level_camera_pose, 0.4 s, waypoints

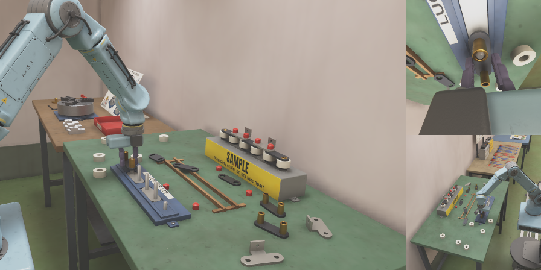R -196 406 1084, 1 100 1, -87 2 -49, 29. Base. Camera 454, 1 28 96, 100 -5 0
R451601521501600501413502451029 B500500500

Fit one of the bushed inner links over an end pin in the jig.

R451604521501600501413501451001
